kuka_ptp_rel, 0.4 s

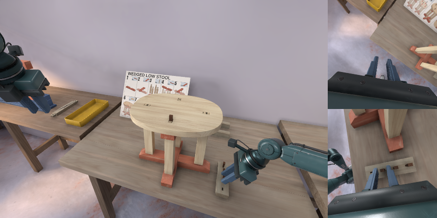R joints 33 72 -53 99 93 -52 -45, 442 -332 46, 25 42 -87, 85 -52 -1, 24. L joints 104 45 -86 86 87 -89 -146, 575 243 349, 35 -3 -94, -13 -99 -2, 24. Torso joints 368. Base. Camera 117 -20 580, 84 -19 -51, -22 -98 0

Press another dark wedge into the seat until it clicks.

R: PTP_REL {A1 -0.05, A2 -0.19, A3 0.03, A4 -0.30, A5 0.09, A6 0.07, A7 -0.46}
R: GRIP(0.0)
